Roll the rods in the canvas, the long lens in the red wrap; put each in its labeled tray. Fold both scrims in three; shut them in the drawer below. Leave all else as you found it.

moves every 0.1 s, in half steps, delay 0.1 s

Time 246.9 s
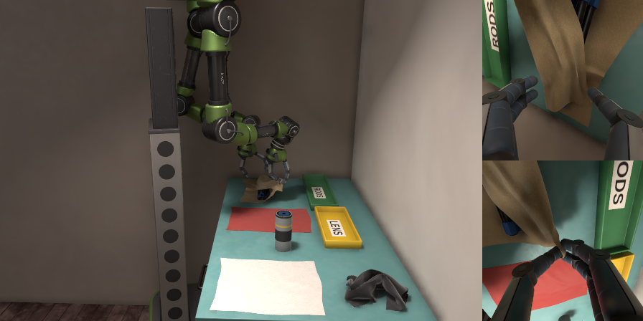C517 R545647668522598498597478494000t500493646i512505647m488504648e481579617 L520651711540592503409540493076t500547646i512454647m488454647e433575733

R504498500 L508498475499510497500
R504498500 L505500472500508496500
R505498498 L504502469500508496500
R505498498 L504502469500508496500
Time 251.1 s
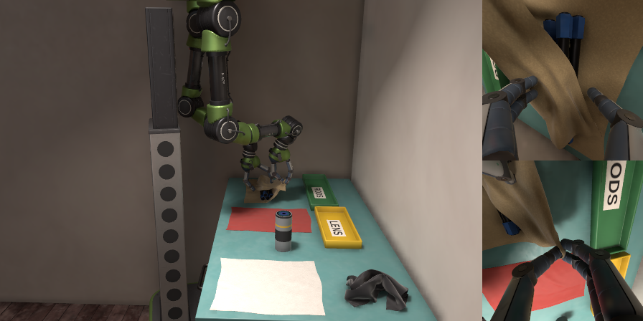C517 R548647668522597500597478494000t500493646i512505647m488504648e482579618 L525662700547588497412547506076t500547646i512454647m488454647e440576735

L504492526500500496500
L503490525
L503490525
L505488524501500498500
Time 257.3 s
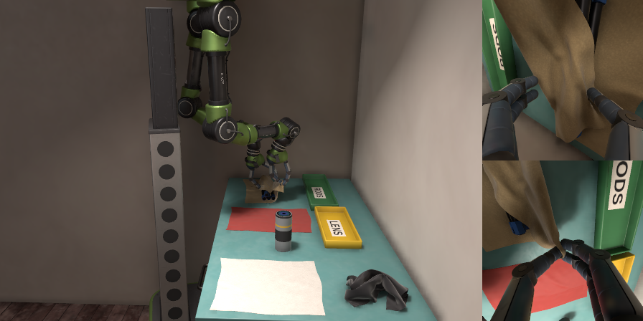C517 R545649668522597500597478494000t500493646i512505647m488504648e481579617 L531662708550587497413550505067t500543645i512459647m488458647e440577731

L478486502498502504500t500488500i500512500m500512500
L471482501499500508500t500488500i500512500m500512500
L471478501501498513500t500498500i500501500m500501500
L474476500502498516500t500493499i500506499m500506499
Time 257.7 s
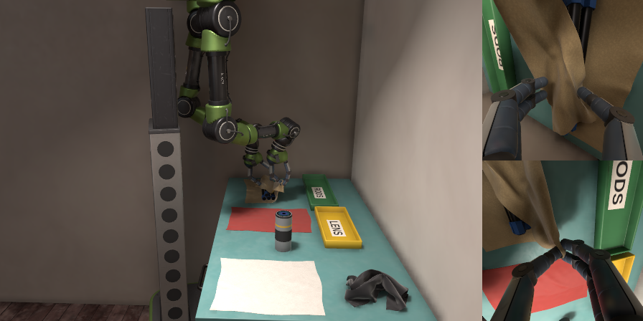C517 R545649668522597500597478494000t500493646i512505647m488504648e481579617 L527660708546589497411546505041t500529645i512472647m488471647e438576732

L478476500502498516500t500496500i500505500m500505500
L480478500500496515500m500505500
L480480500499496517500t500499500i500501500m500501500
L480484500501496518500t500490497i500508498m500508498
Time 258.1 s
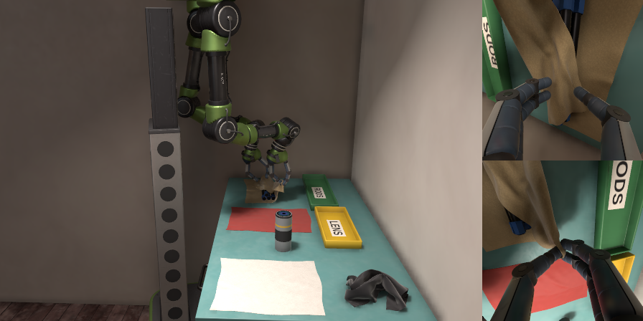C517 R545649668522597500597478494000t500493646i512505647m488504648e481579617 L523656708538593498407538503033t500525645i512476647m488475647e438576732

L480490500501498518500t500499500i500501500m500501500
L480496500501498518500t500494499i500506499m500505499
L481500499501498518500t500504502i500498501m500498501
L481504499501498518500t500503501
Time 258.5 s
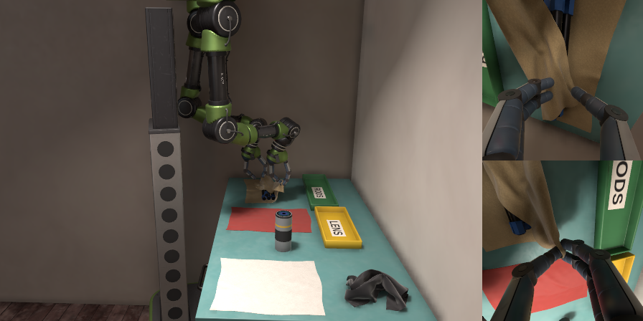C517 R545649668522597500597478494000t500493646i512505647m488504648e481579617 L520655708528596499404528502024t500521644i512480646m488479646e441577731

L481510499499498517500
L481514499499498517500
L482518497499498517500
L484520498501498518500
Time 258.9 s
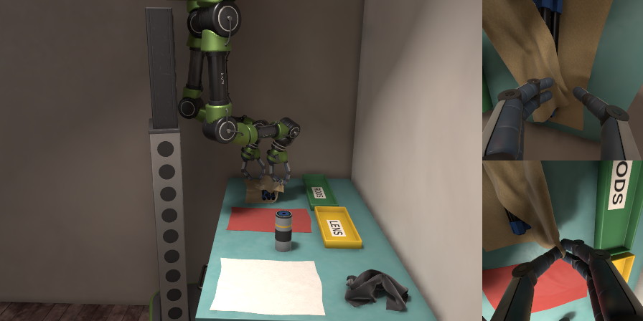C517 R545649668522597500597478494000t500493646i512505647m488504648e481579617 L517657708518598499402518501030t500524645i512478647m488477647e444577730

L486520498500500515500
L489516500500500511500
L494508498
hold
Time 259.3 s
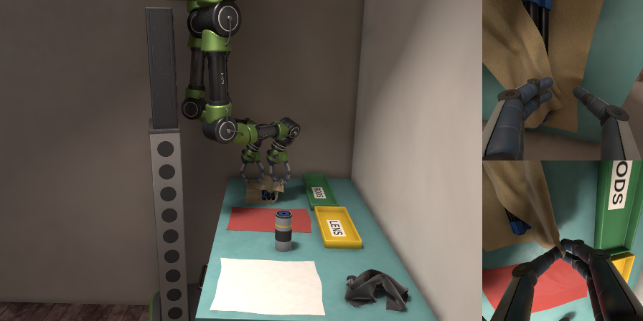C517 R545649668522597500597478494000t500493646i512505647m488504648e481579617 L515660708511599499401511501030t500524645i512478647m488477647e447578729

hold
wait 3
L497504501
L497508501502500501500
L496518500501500503500
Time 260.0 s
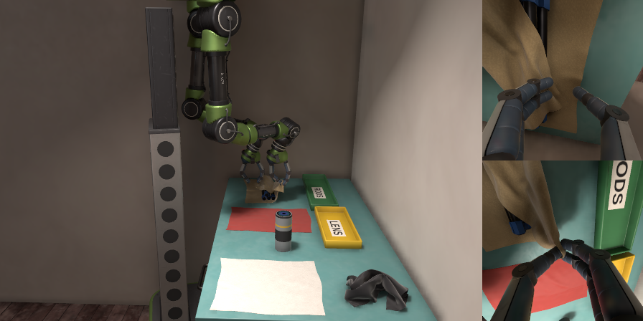C517 R545649668522597500597478494000t500493646i512505647m488504648e481579617 L515661708511599499401511501030t500524645i512478647m488477647e447578729

L496524498
L496528500501500503500
L497528501501500503500
L497524501501500503500
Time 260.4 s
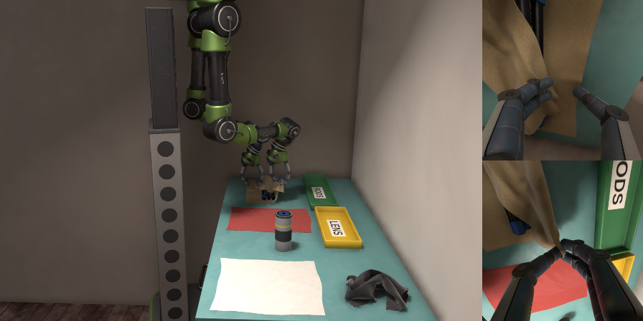C517 R545649668522597500597478494000t500493646i512505647m488504648e481579617 L515665708509600500400509501030t500524645i512478647m488477647e449578729

L498518499
L496510498
hold
hold
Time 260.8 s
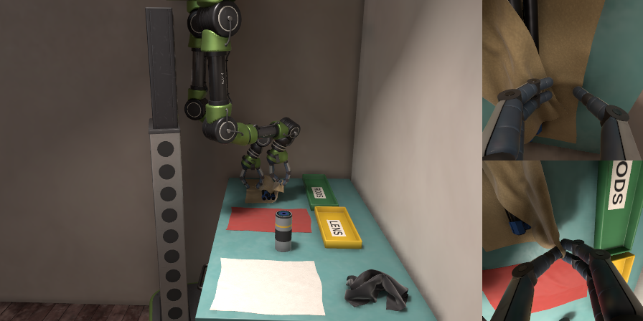C517 R545649668522597500597478494000t500493646i512505647m488504648e481579617 L514668708508600500400508501030t500524645i512478647m488477647e450578728

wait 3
L500500500
L500502500
hold
L498502499
hold
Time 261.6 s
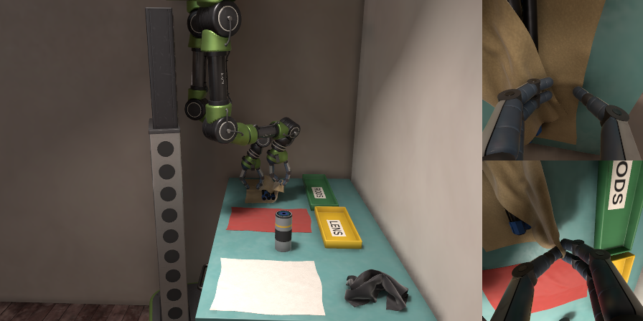C517 R545649668522597500597478494000t500493646i512505647m488504648e481579617 L515668708508600500400508501030t500524645i512478647m488477647e450579728

hold
L498500499
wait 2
L498500499
L498502499
L498504499
hold
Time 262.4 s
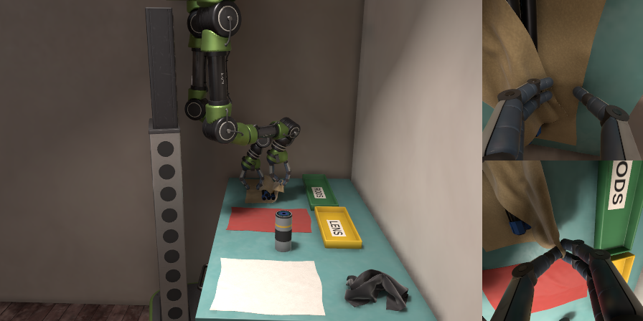C517 R545649668522597500597478494000t500493646i512505647m488504648e481579617 L514669708508600500400508501029t500524645i512478647m488477647e451579728

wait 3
Lt500501501
hold
hold
Li500488501m500488501
L500504500i500483502m500483502
Li500483502m500483502
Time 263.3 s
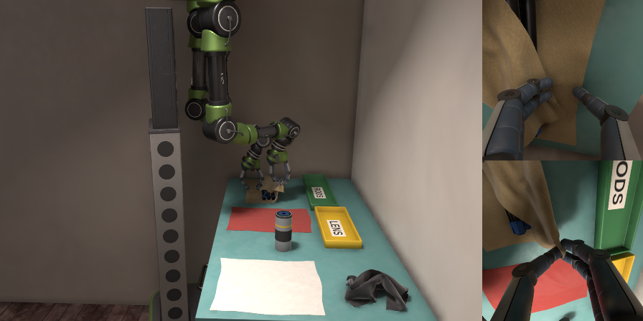C517 R545649668522597500597478494000t500493646i512505647m488504648e481579617 L514669708508600500400508501034t500524645i512472647m488472647e451579728

Li500483501m500483501
Li500483500m500483500
Li500483499m500483499
Li500484498m500485498
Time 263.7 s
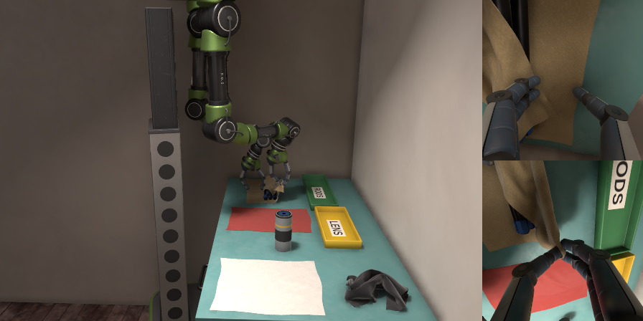C517 R545649668522597500597478494000t500493646i512505647m488504648e481579617 L514669708508600500400508501054t500523645i512453649m488452649e451579728

Li500487499m500488499
Li500490499m500491499
Li500491499m500493499
Li500491499m500493499
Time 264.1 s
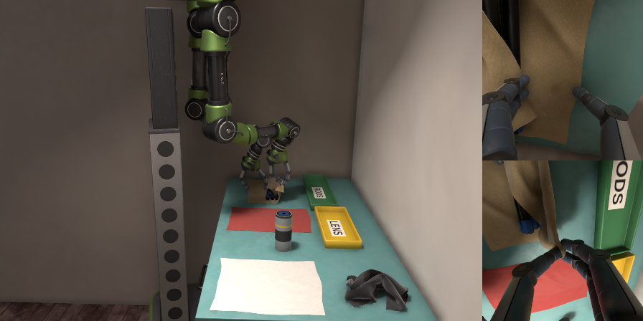C517 R545649668522597500597478494000t500493646i512505647m488504648e481579617 L514669708508600500400508501067t500523645i512440648m488438648e451579728

Li500492499m500494499
Li500492499m500494500
hold
Li500495499m500498500
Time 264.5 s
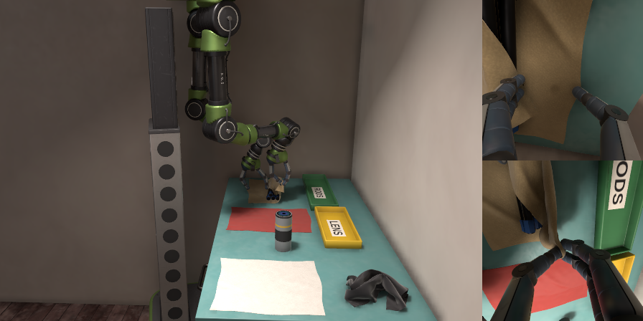C517 R545649668522597500597478494000t500493646i512505647m488504648e481579617 L514669708508600500400508501074t500523645i512434648m488431647e451579728

hold
hold
hold
hold
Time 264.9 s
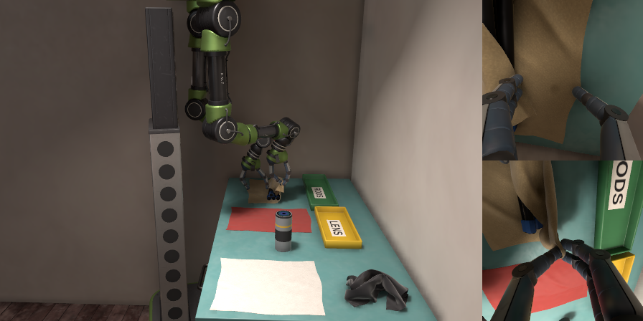C517 R545649668522597500597478494000t500493646i512505647m488504648e481579617 L514669708508600500400508501075t500523645i512432648m488430647e451579728

hold
L500492500t500508500i500504499m500506500
L501484498501502498500i500509499m500511500
L500476494499506497500i500509499m500510499
L504472486499508497500i500510499m500510499
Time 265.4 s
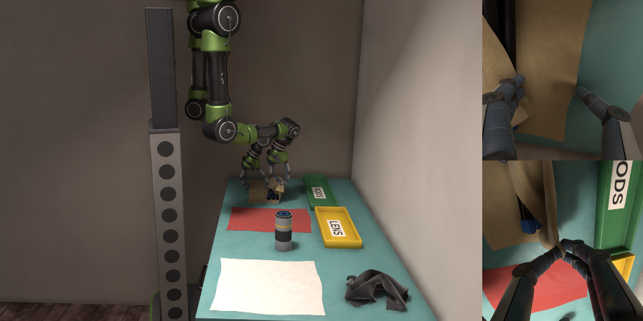C517 R545649668522597500597478494000t500493646i512505647m488504648e481579617 L515667708508600500400508502074t500530645i512439647m488438647e450579728

L506476476499508497500i500510499m500510499
L508484464500508500500i500511500m500512500
L511492453500506500500i500512500m500512500
L511496444500506500500i500513500m500513500
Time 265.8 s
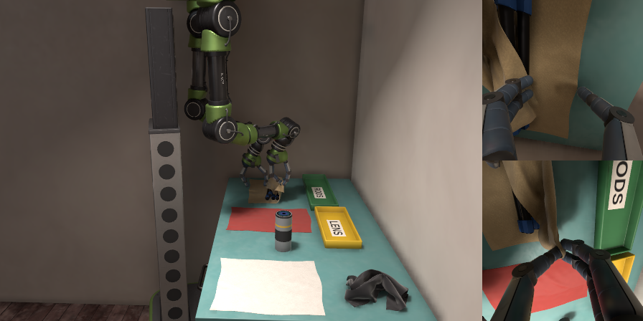C517 R545649668522597500597478494000t500493646i512505647m488504648e481579617 L516664704509600499401509506063t500531645i512451647m488451646e452579729

L512496440500506500500i500512500m500512500
L510498439500508500500i500512500m500512500
L509504441t500496499i500502500m500502500
L509510443t500487497i500508499m500508499
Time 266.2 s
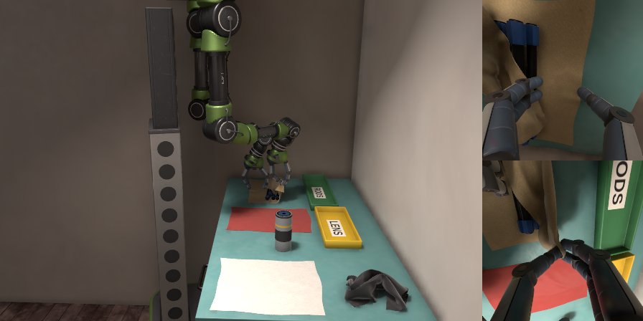C517 R546649668522597500597478494000t500493646i512505647m488504648e481579617 L518664694509600500401509510049t500531645i512465647m488465647e457579727

L507518453499502502500t500501500i500504500m500505500
L504516469
hold
Lt500503501i500501500
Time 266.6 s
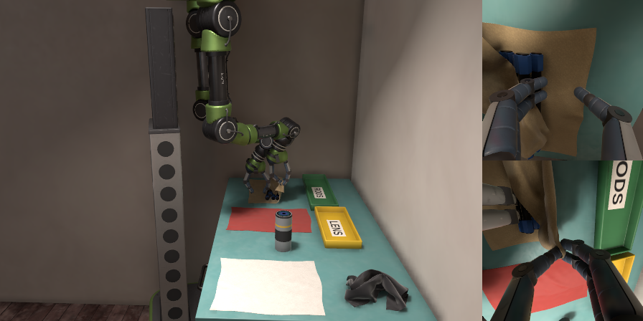C517 R545649668522597500597478494000t500493646i512505647m488504648e481579617 L519666687508600500401508511043t500530645i512469646m488469646e462579725

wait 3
L498500499
hold
hold
R503498497 L499498502
R510498496 L498498506
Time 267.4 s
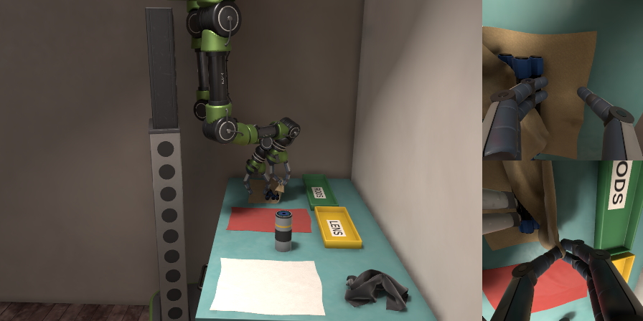C517 R545649668522597500597478494000t500493646i512505647m488504648e481579617 L519666687508600499401508511044t500531646i512470646m488470646e462579725

R523498492497498501500 L499500508
R531500489
R531500487
R529500488499500502500
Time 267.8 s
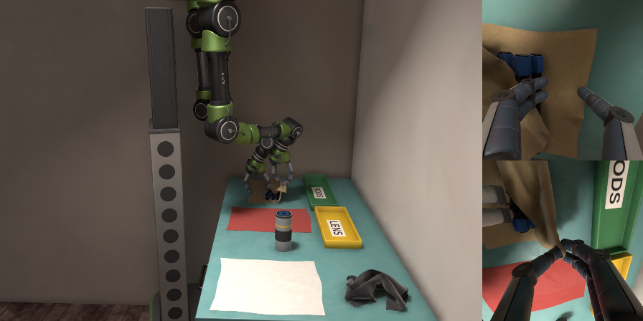C517 R549649667522598499597478495000t500493646i512505647m488504648e484579619 L520667688508600499401508511044t500531646i512470646m488470646e462579725

hold
R509500495
R501498498 L497498501
hold
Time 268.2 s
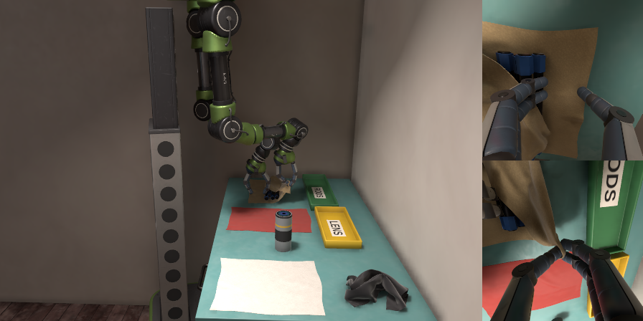C517 R553649665521598499598479495000t500493646i512505647m488504648e486579620 L520667688508600499401508511044t500531646i512470646m488470646e462579725

hold
hold
L498500499
L498502499
